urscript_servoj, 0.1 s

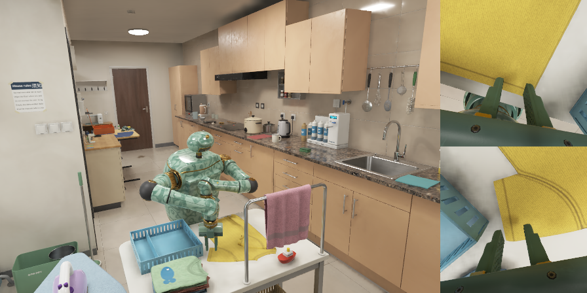R joints 131 53 -126 105 -103 85 -111, 518 -302 51, -1 0 -100, 75 66 -1, 31. L joints 91 -10 -85 113 124 -127 -27, 285 -101 49, 1 -1 -100, -23 -97 1, 31. Torso joints 197. Base. Camera 1382 -1144 824, -67 71 -22, 74 68 -3
servoj([2.2788, 0.9280, -2.2062, 1.8347, -1.8023, 1.4920, -1.9339]) # right
rq_move(184) # right
servoj([1.5897, -0.1789, -1.4873, 1.9684, 2.1698, -2.2159, -0.4716]) # left
rq_move(183) # left
set_torso([0.197])
set_base([0.000, 0.000, 0.0000])

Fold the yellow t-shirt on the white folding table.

servoj([2.2533, 0.9334, -2.2097, 1.8116, -1.8084, 1.4710, -1.9090]) # right
servoj([1.5411, -0.2340, -1.4996, 1.9362, 2.1556, -2.2501, -0.5187]) # left
set_base([0.000, 0.000, 0.0001])
